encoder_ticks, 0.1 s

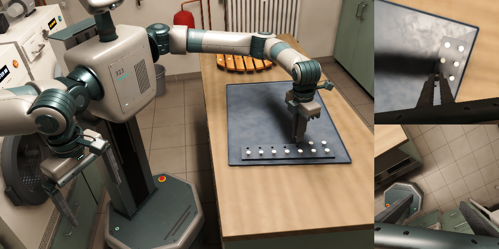R joints -4 113 17 123 -64 88 -143, 403 -452 242, 0 0 -100, 0 -100 0, 128. L joints 81 30 -76 82 -100 98 102, 696 189 58, 0 0 -100, 79 -61 0, 14. Torso joints 664. Base. Camera 901 -672 791, -51 62 -60, 82 56 -12
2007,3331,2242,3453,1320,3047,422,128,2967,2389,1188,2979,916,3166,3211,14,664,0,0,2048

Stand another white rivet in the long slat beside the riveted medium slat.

2007,3331,2242,3454,1319,3046,424,128,2980,2467,1208,3079,950,3199,3235,0,665,0,0,2048
